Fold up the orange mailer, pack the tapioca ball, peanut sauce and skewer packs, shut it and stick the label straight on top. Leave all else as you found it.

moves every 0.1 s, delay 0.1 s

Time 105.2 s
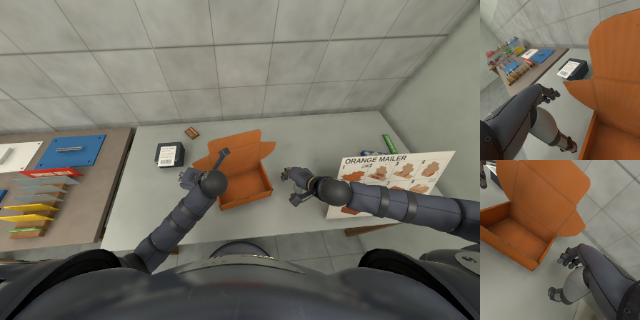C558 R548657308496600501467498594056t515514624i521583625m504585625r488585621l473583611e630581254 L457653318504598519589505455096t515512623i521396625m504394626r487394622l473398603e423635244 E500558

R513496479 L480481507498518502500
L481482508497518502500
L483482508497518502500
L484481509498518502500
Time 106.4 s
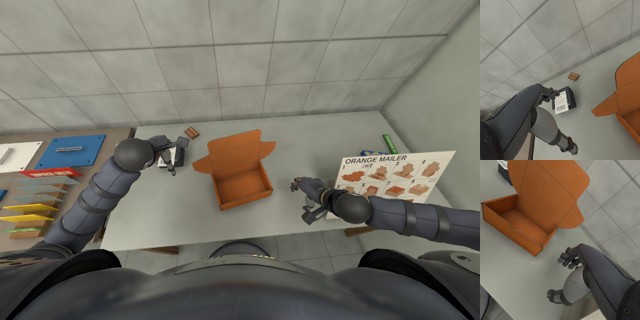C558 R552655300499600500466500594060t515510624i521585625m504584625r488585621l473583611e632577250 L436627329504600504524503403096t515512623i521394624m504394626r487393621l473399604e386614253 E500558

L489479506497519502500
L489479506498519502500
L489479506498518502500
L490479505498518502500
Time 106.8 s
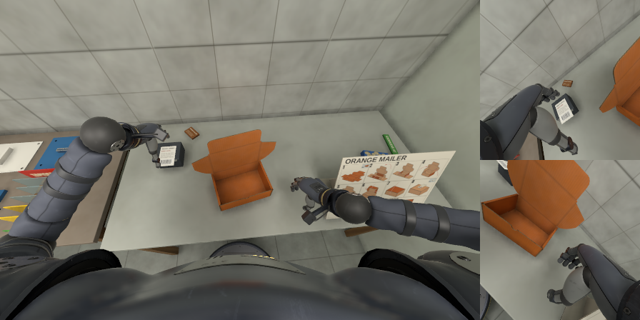C558 R552655300499600500466500594060t515510624i521585625m504584625r488585621l473583611e632577250 L431618331501600499495499400096t515512623i521394624m504394626r487393621l473399604e379605256 E500558

L490478505497518502500
L490478505497518501500
L492483504498514501500
L496492502
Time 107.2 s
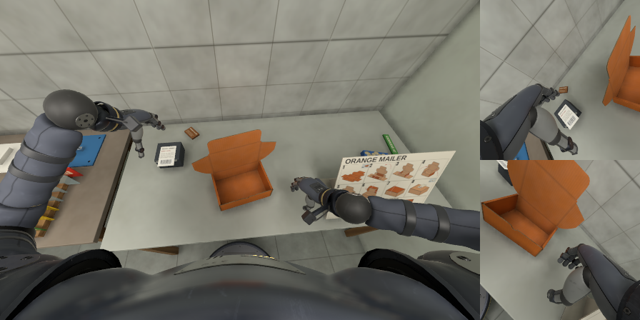C558 R552655300499600500466500594060t515510624i521585625m504584625r488585621l473583611e632577250 L427608333497600496469495405096t515512623i521394624m504394626r487393621l473399604e375597260 E500558

L499498500500501500500
hold
hold
hold
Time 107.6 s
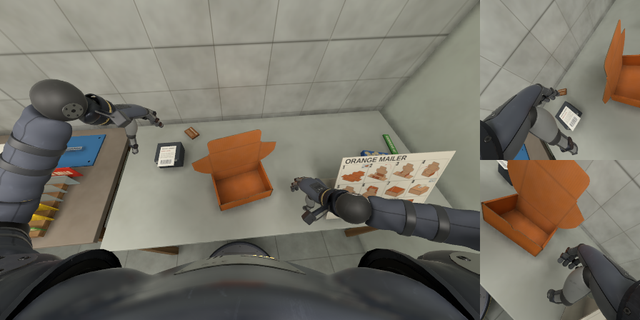C558 R552655300499600500466500594060t515510624i521585625m504584625r488585621l473583611e632577250 L426607334497600495466495406096t515512623i521394624m504394626r487393621l473399604e374597260 E500558

L500501500
hold
L500501499
hold
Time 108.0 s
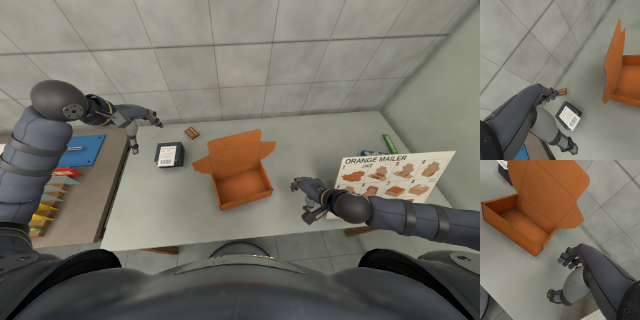C558 R552655300499600500466500594060t515510624i521585625m504584625r488585621l473583611e632577250 L426607333497600495466495406096t515512623i521394624m504394626r487393621l473399604e374597259 E500558

hold
hold
B500500498
B500500493
B500500485
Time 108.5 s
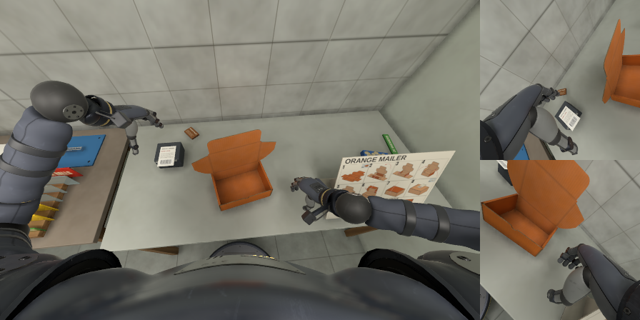C558 R553655300499600500466500594060t515510624i521585625m504584625r488585621l473583611e632577250 L426607333497600495466495406096t515512623i521394624m504394626r487393621l473399604e374597259 E500558

B500500477
L502499500 B500500469
R501500500 B500500462
L501500501500501500500 B500500456
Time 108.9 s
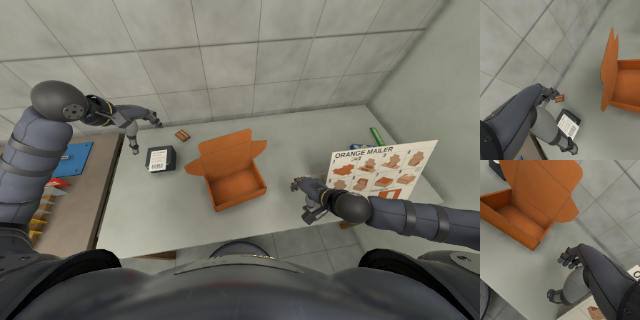C558 R553655300499600500466500594060t515510624i521585625m504584625r488585621l473583611e632577250 L426607333497600495466495406096t515512623i521394624m504394626r487393621l473399604e374597260 E500558

R501500499 B500500450
B500500444
B500500438
B500500433
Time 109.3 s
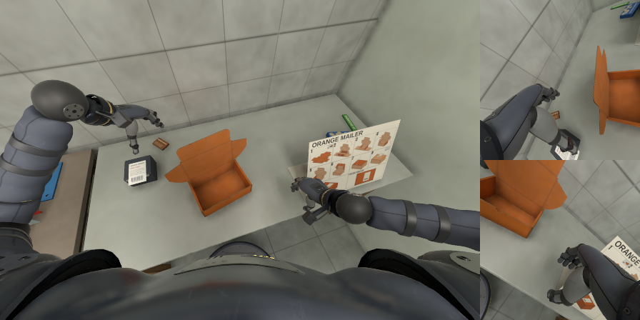C558 R553655300499600500466500594060t515510624i521585625m504584625r488585621l473583611e632577250 L426607334497600495465495406096t515512623i521394624m504394626r487393621l473399604e375597260 E500558

L501500500 B500500429
B500500426
B500500423
B500500420
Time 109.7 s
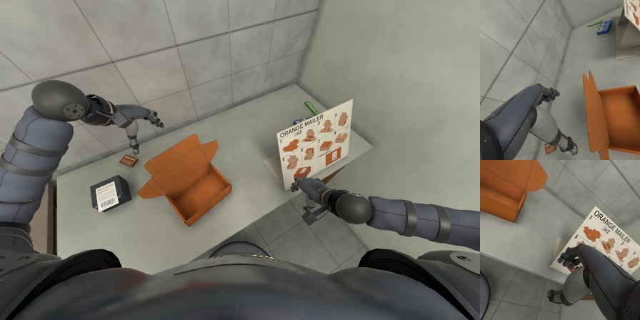C558 R553655300499600500466500594060t515510624i521585625m504584625r488585621l473583611e632577249 L426607334497600495465495406096t515512623i521394624m504394626r487393621l473399604e375597260 E500558

B500500419
R501500500 B500500418
B500500418
B500500418
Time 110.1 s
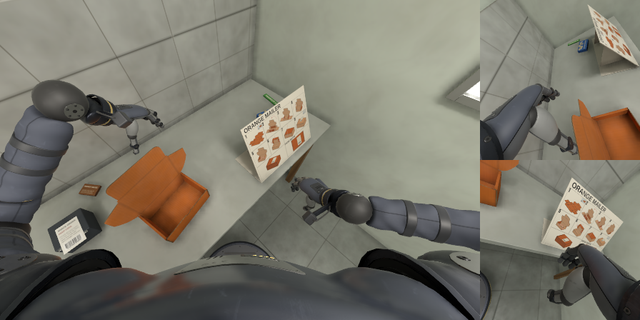C558 R553655300499600500466500594060t515510624i521585625m504584625r488585621l473583611e632577249 L426607334497600495465495406096t515512623i521394624m504394626r487393621l473399604e375597260 E500558

B500500420
B500500422
B500500425
B500500428
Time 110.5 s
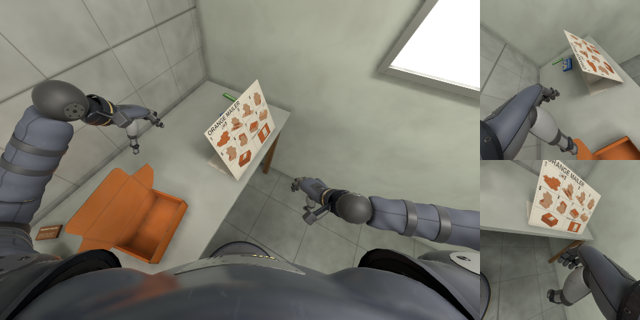C558 R553655300499600500466500594060t515510624i521585625m504584625r488585621l473583611e632577249 L426607334497600495465495406096t515512623i521394624m504394626r487393621l473399604e374597260 E500558

B500500433
B500500438
B500500443
R499500500 B500500448
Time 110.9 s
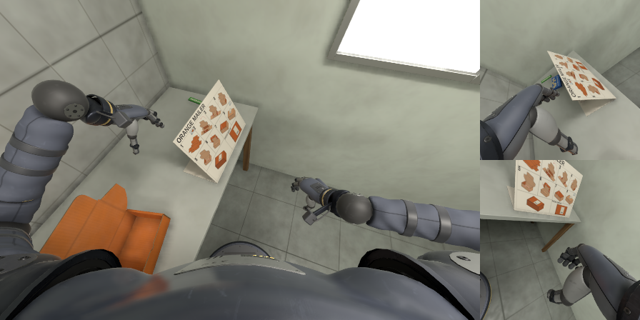C558 R553655300499600500466500594060t515510624i521585625m504584625r488585621l473583611e632577249 L426607334497600495465495406096t515512623i521394624m504394626r487393621l473399604e374597260 E500558

B500500455
B500500462
L499500499 B500500469
B500500477
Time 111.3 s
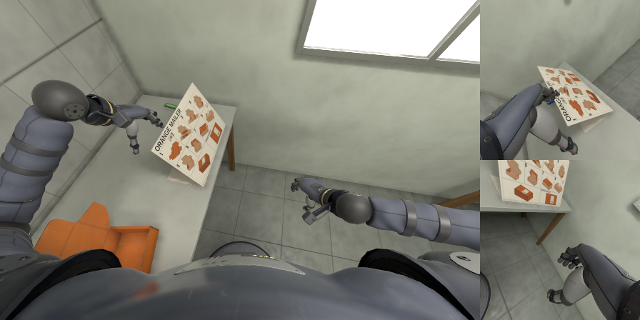C558 R553655300499600500466500594060t515510624i521585625m504584625r488585621l473583611e632577250 L426607333497600495465495406096t515512623i521394624m504394626r487393621l473399604e374597260 E500558

R499500500 B500500484
L499500500 B500500492
L499500500 B502500498
B508500500
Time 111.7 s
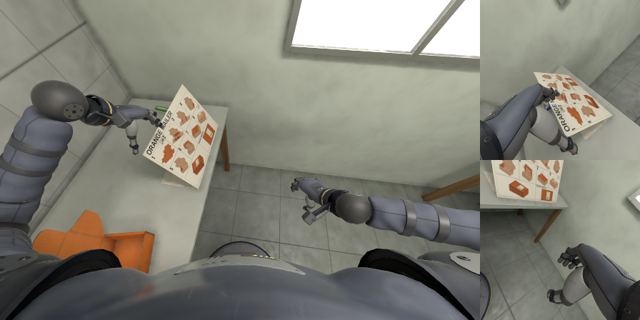C558 R553655301499600500466500594060t515510624i521585625m504584625r488585621l473583611e632577250 L426607333497600495465495406096t515512623i521394624m504394626r487393621l473399604e374597260 E500558

B517500500
B527500500
B536500501
B543500501
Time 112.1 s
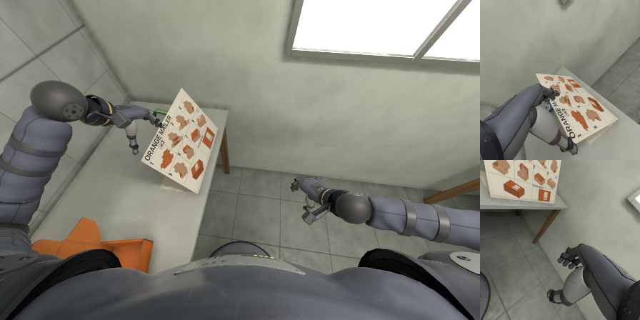C558 R553655301499600500466500594060t515510624i521585625m504584625r488585621l473583611e632577251 L426607334497600496465495406096t515512623i521394624m504394626r487393621l473399604e374597260 E500558

B550500501
B556500500
B560500500
B564500500
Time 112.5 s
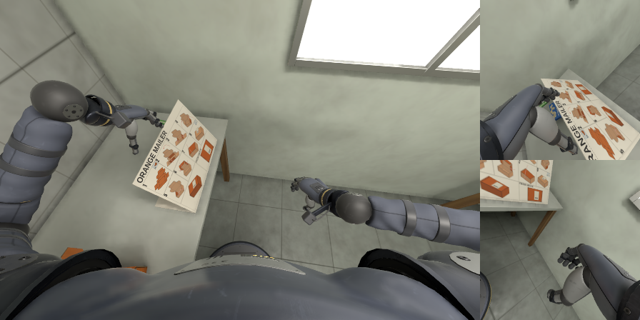C558 R553655301499600500466500594060t515510624i521585625m504584625r488585621l473583611e632577250 L426607334497600496465495406096t515512623i521394624m504394626r487393621l473399604e374597260 E500558

B567500500
B568500500
B568500500
B567500501
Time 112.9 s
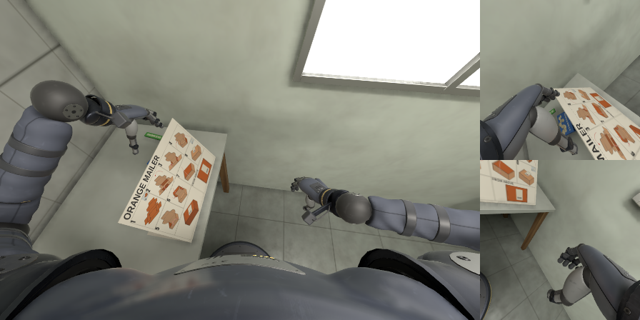C558 R553655300499600500466500594060t515510624i521585625m504584625r488585621l473583611e632577249 L426607333497600495465495406096t515512623i521394624m504394626r487393621l473399604e374597259 E500558

B564500501
B561500500
B556500500
B550500500
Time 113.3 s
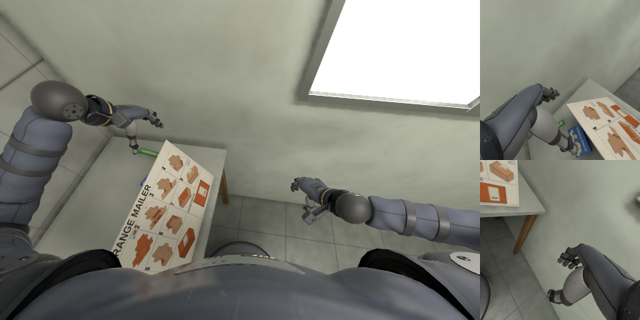C559 R553655300499600500466500594060t515510624i521585625m504584625r488585621l473583611e632577249 L426607333497600495465494406096t515512623i521394624m504394626r487393621l473399604e374597259 E500558

B543500500
B535500500
B527500500
B518500500
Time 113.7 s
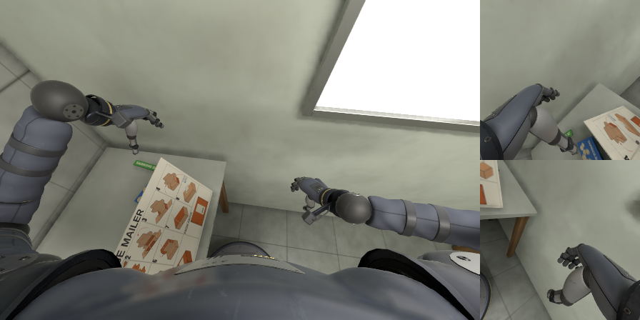C559 R553655300499600499466500594060t515510624i521585625m504584625r488585621l473583611e632577249 L426607333497600495465494406096t515512623i521394624m504394626r487393621l473399604e374597259 E500558

B509500500
hold
hold
hold
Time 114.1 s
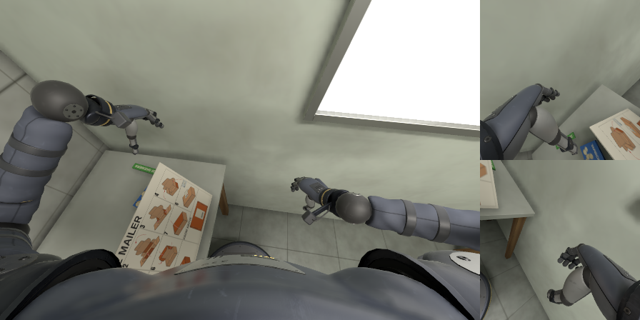C558 R553655300499600500466500594060t515510624i521585625m504584625r488585621l473583611e632577250 L426607333497600495465495406096t515512623i521394624m504394626r487393621l473399604e374597260 E500558

hold
hold
L494511499500507500500
L488522496500514499500
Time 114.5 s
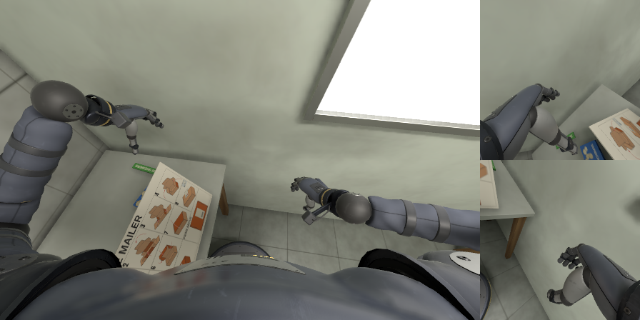C559 R553655300499600500466500594060t515510624i521585625m504584625r488585621l473583611e632577249 L425609333497600496461495408096t515512623i521394624m504394626r487393621l473399604e373597257 E500558

L484527495500517499500
L483527495500517499500
L484528496500517500500
L485528497501518500500
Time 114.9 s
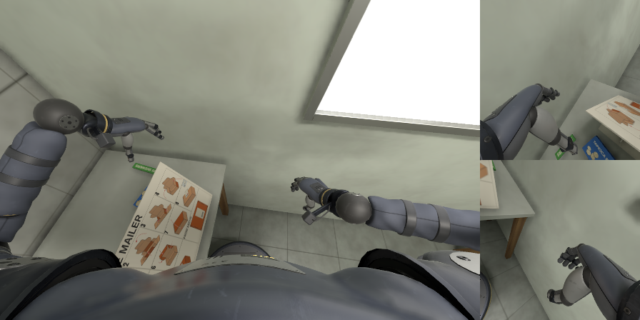C558 R553655300499600500466500594060t515510624i521585625m504584625r488585621l473583611e632577250 L418621331497600496439495421096t515512623i521394624m504394626r487393621l473399604e371596248 E500558

L486528496501518499500
L486528494500518499500
L486527494500518500500
L486527494500518500500
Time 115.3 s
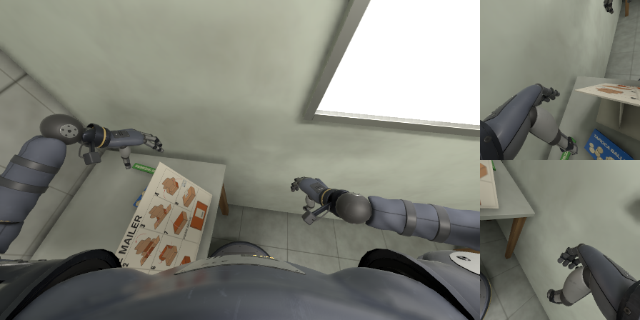C558 R553655300499600500466500594060t515510624i521585625m504584625r488585621l473583611e632577250 L412633329497600498420496441096t515512623i521394624m504394626r487393621l473399604e371597244 E500558

L487527494500518500500
L487527494500517499500
L488526493500517499500
L489526492500518500500
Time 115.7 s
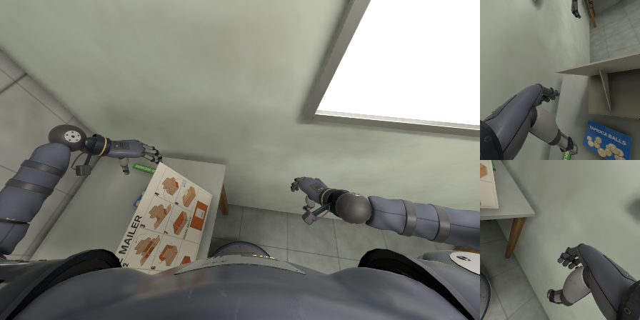C558 R553655300499600500466500594060t515510624i521585625m504584625r488585621l473583611e632577250 L406645326498600498407498464096t515512623i521394624m504394626r487393621l473399604e372599244 E500558

L489526492500518500500
L489526492501518500500
L490526492501518499500
L491525491500518499500
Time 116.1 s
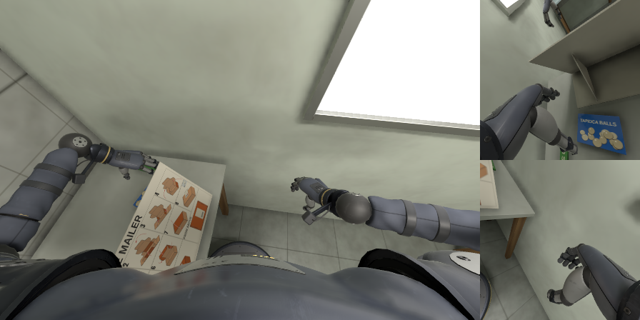C558 R553655300499600500466500594060t515510624i521585625m504584625r488585621l473583611e632577250 L401657323499600500400499491096t515512623i521394624m504394626r487393621l473399604e374602247 E500558

L491525491500518500500
L491525491500517500500
L490525490500517500500
L491525490500518500500
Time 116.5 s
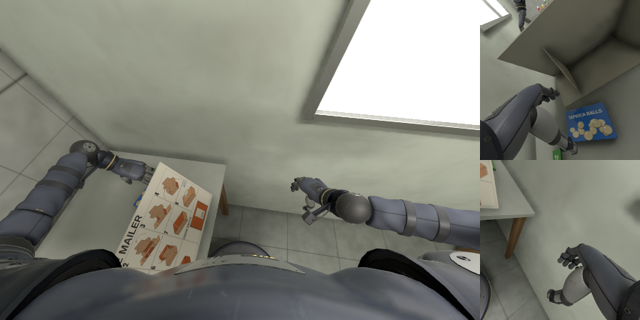C558 R553655300499600500466500594060t515510624i521585625m504584625r488585621l473583611e632577250 L397668319499600500402499518096t515512623i521394624m504394626r487393621l473399604e377604251 E500558

L491525491500518500500
L492522492500516500500
L496513495500509500500
L498504498500503500500
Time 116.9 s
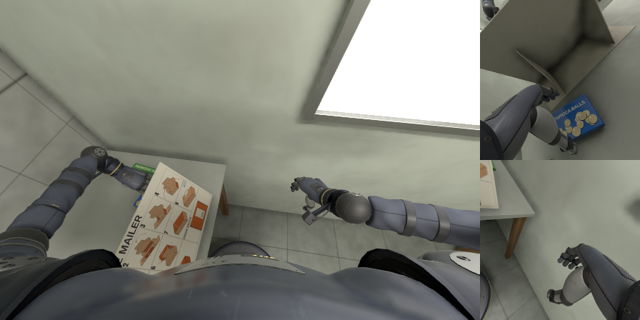C558 R553655300499600500466500594060t515510624i521585625m504584625r488585621l473583611e632577250 L394677315500600500408500539096t515512623i521394624m504394626r487393621l473399604e380606255 E500558

hold
hold
hold
hold
L501511501
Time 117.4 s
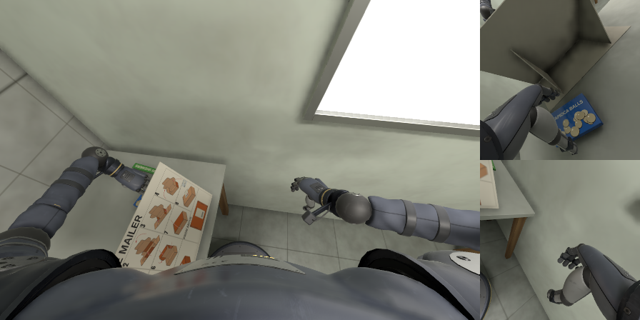C558 R553655300499600500466500594060t515510624i521585625m504584625r488585621l473583611e632577250 L394677315500600500408500539096t515512623i521394624m504394626r487393621l473399604e380606255 E500558

L501521501
L501523501
L501520501
L501516500
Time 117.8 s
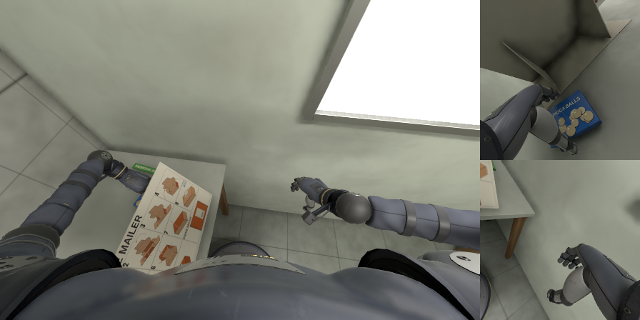C558 R553655300499600500466500594060t515510624i521585625m504584625r488585621l473583611e632577250 L394685315500600500408500539096t515512623i521394624m504394626r487393621l473399604e384609258 E500558

L500512500
L500510500
L500509500
L500505500
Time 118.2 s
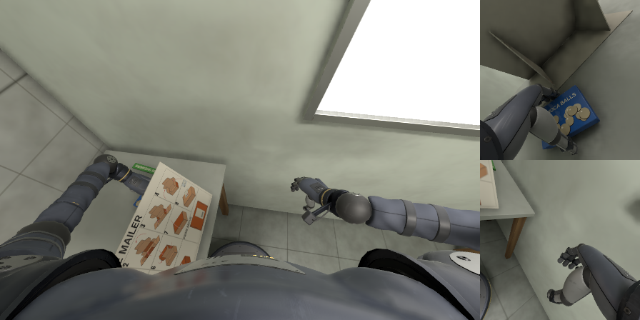C558 R553655300499600500466500594060t515510624i521585625m504584625r488585621l473583611e632577250 L394691316500600500408500539096t515512623i521394624m504394626r487393621l473399604e386611260 E500558

hold
L500500500
Lt500487501i500508501m500508499r500509500l499508504
Lt500483501i500512501m500512499r500512500l500511505
Lt500485501i500504501m500512500r500512500l500511504
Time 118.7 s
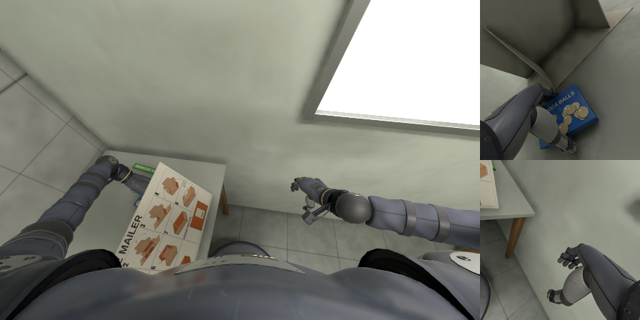C558 R553655300499600500466500594060t515510624i521585625m504584625r488585621l473583611e632577250 L395692316500600500408500539092t515506624i521398626m504398625r487398622l472403606e386611260 E500558

Lt500500501i500495498m500513500r500512500l500504502
Lt499495501i500498500m500500501r500502500l500499500
Lt498488501i500503501l500497499
Lt499481501i500507502m501498500r500497500
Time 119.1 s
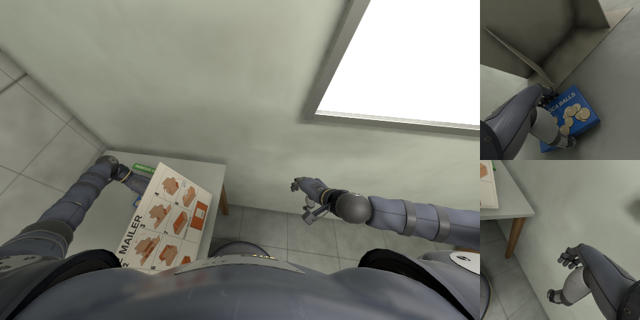C558 R553655300499600500466500594060t515510624i521585625m504584625r488585621l473583611e632577250 L395692316500600500408500539086t516503624i521399625m504406626r487407621l472407608e386611260 E500558

Lt499485501m501502500r500501500l500499500
Lt500488500m500504499l500502501
Li500505501m500504500l500502501
Lr501503501l500501500
Ll500501500
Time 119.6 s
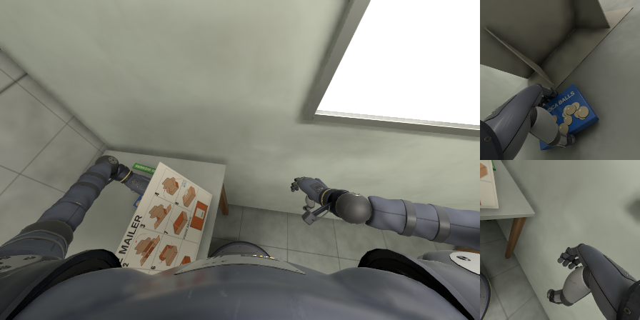C558 R553655300499600500466500594060t515510624i521585625m504584625r488585621l473583611e632577250 L395692316500600500408500539082t515499624i521401626m504404625r487404621l472406607e386611260 E500558

hold
hold
Lt498487501r500501500l500498499
L500499500
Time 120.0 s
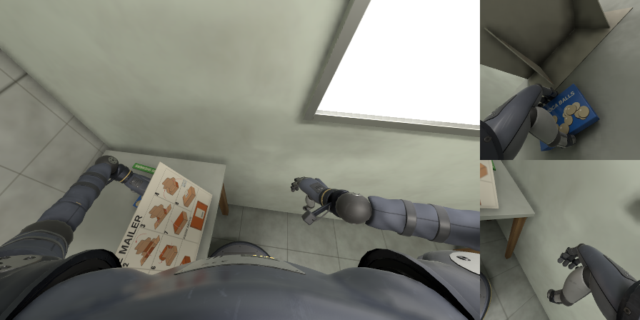C558 R553655300499600500466500594060t515510624i521585625m504584625r488585621l473583611e632577250 L395692316500600500408500539082t516500624i521402626m504405625r488405622l473407608e386611260 E500558

L500494500
L500486500
L500477501
L501470503500498500500
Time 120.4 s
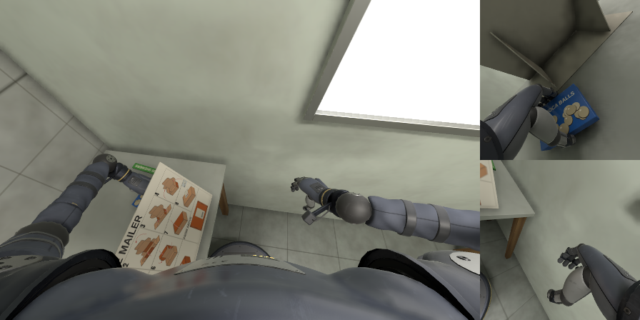C558 R553655300499600500466500594060t515510624i521585625m504584625r488585621l473583611e632577250 L395686316500600500408500539081t516500625i521402626m504405625r488405622l473407608e384609258 E500558

L503464509500492500500
L505461515500486500500
L507461519500483500500
L508462520500482500500t497488500i500503501l499499500
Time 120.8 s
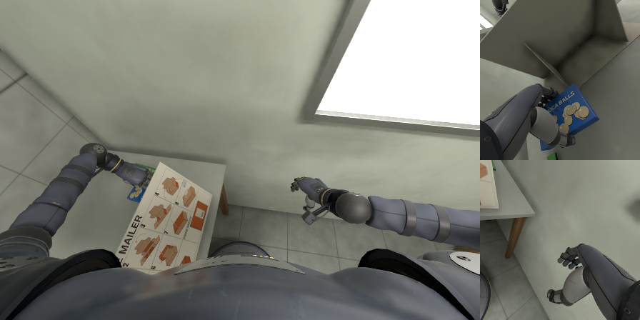C558 R553655300499600500466500594060t515510624i521585625m504584625r488585621l473583611e632577250 L397670322499600500402499522081t516500625i521402626m504405625r488405622l473407608e379606255 E500558

L507463520500481500500
L507463520500481499500
L508463519500482499500
L509464518500482500500t499488501l500502501
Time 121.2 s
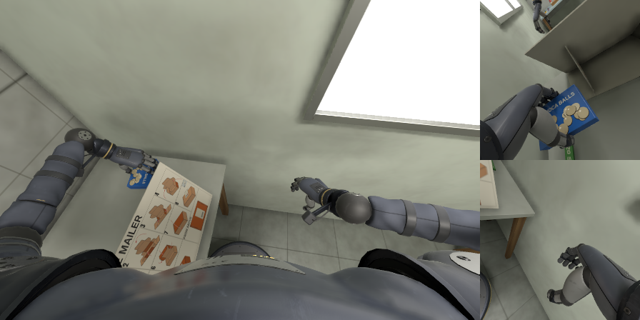C558 R553655300499600500466500594060t515510624i521585625m504584625r488585621l473583611e632577250 L400654330500600500400500494082t514500624i521401626m504404625r487404622l472405607e377603255 E500558

L510465517500481500500
L511465515500481500500
L512465514500482500500
L513465512501482500500t500488501
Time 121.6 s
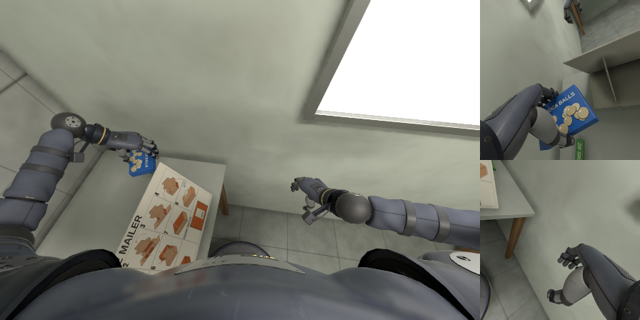C558 R553655300499600500466500594060t515510624i521585625m504584625r488585621l473583611e632577250 L405638337500600500406500466082t514500625i521401626m504404625r487404622l472406607e375600255 E500558

L515467510500482500500
L518468507500482499500
L520469504500481499500
L522470500500481500500
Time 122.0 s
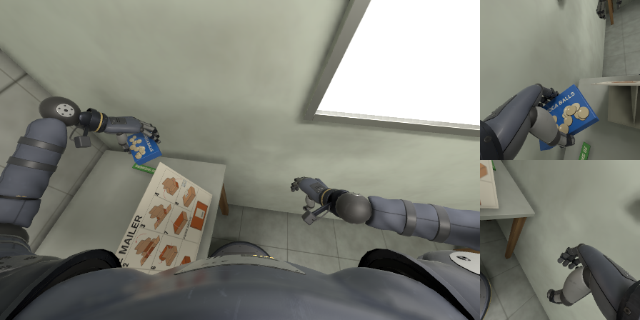C558 R553655300499600500466500594060t515510624i521585625m504584625r488585621l473583611e632577250 L412624341500600500419500441082t515500625i521401626m504404625r487405622l472406607e374598256 E500558

L526472497500482500500
L528475494500482500500
L530477491500481500500
L532479489500481499500
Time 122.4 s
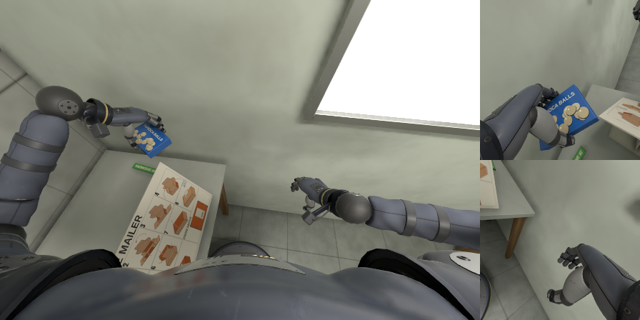C558 R553655300499600500466500594060t515510624i521585625m504584625r488585621l473583611e632577250 L424613338499600500439500421082t515500625i521401626m504404625r487405622l472406608e374597257 E500558

L531481488500483499500
L526483489500486499500t501488501i499504501l501501500
L515490494500491500500
L505497498
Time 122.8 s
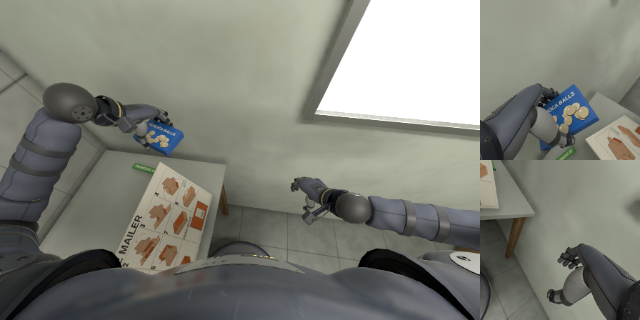C558 R553655300499600500466500594060t515510624i521585625m504584625r488585621l473583611e631577250 L435606334500600501457500410082t516500625i521400626m504405625r488405622l473407608e376599262 E500558

hold
Lt498487500i500505501l499498500
hold
hold
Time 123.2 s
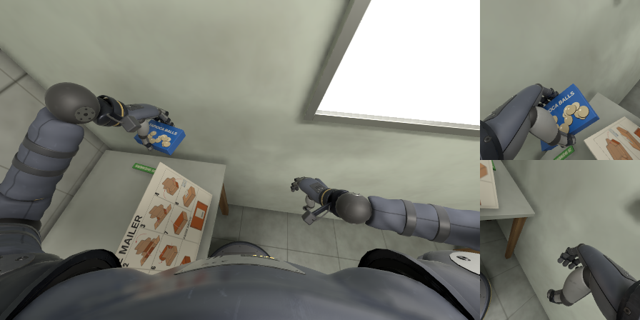C558 R553655300499600500466500594060t515510624i521585625m504584625r488585621l473583611e632577250 L435606334500600500457500410082t516499625i520401626m504404625r488405622l472406608e377599263 E500558

L501499500
hold
hold
hold
B498500500
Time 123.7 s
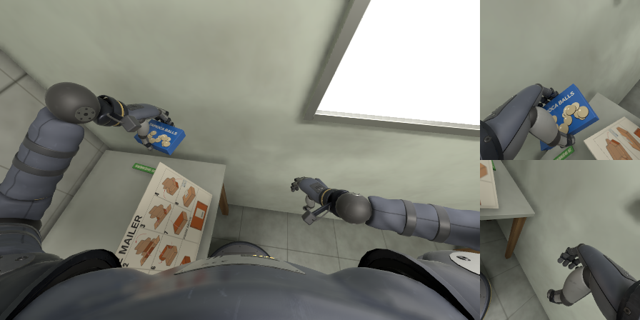C558 R553655300499600500466500594060t515510624i521585625m504584625r488585621l473583611e632577250 L435606334500600500457500410082t515499624i520401626m504404625r488405622l472406607e377599263 E500558

B492500502
B484500504
B475500505
B467500507
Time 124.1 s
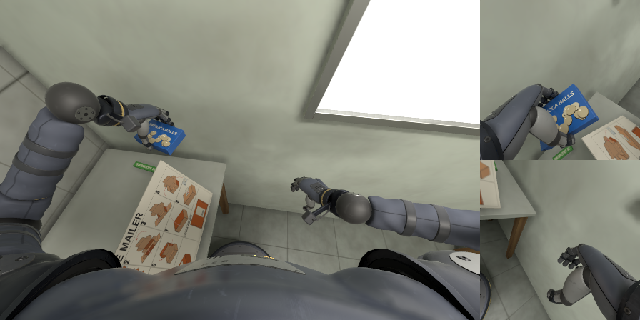C559 R553655300499600499466500594060t515510624i521585625m504584625r488585621l473583611e632577247 L435607334500600500457500410082t515499624i520401626m504404625r488405622l472406607e377599260 E500558

B459500509
L500498497 B453499510
Lt498488501i501504501l500499500 B447499511
B442499511
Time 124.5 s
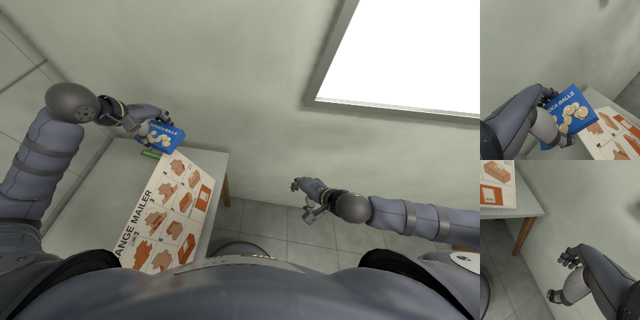C559 R553655300499600500466500594060t515510624i521585625m504584625r488585621l473583611e632577247 L435606334500600500457500410082t515499624i521401626m504404625r488405622l472406607e377599259 E500558

B437499511
B434499512
B432499513
B431499514
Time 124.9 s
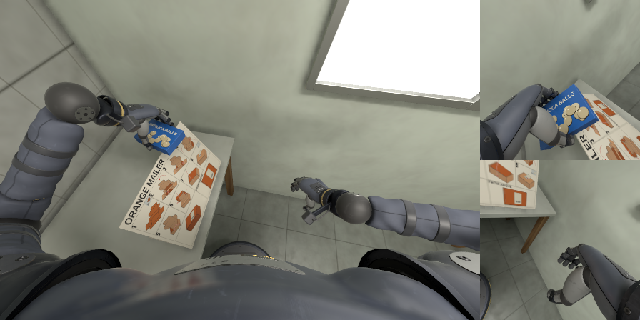C558 R553655300499600500466500594060t515510624i521585625m504584625r488585621l473583611e632577247 L435606334500600500457500410082t514499625i521401626m504404625r488404622l472405607e377599258 E500558

B431499514
Lt500488500l500501500 B432499513
B434499513
B437499512
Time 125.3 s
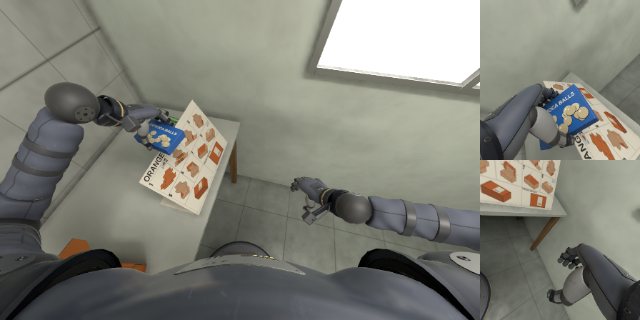C558 R553655300499600500466500594060t515510624i521585625m504584625r488585621l473583611e632577247 L435606334500600500457500410082t514499625i521401626m504404625r488404622l472406608e377599258 E500558

Lt500488501l500498499 B442499511
B447500510
B453500509
B459500509
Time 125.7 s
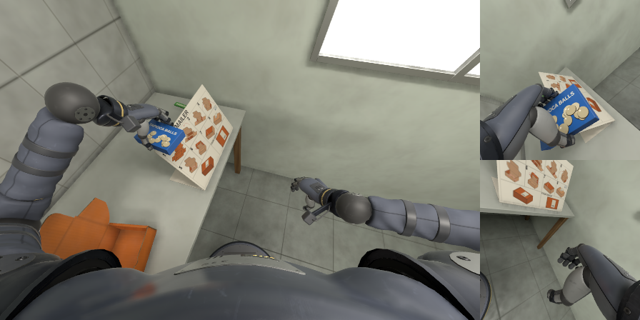C558 R553655301499600500466500594060t515510624i521585625m504584625r488585621l473583611e632577248 L435606334500600500457500410082t515500625i521401626m504404625r488405622l473407608e377599260 E500558

B467500508
B475500505
B483500504
L501500503499500500500 B491500502
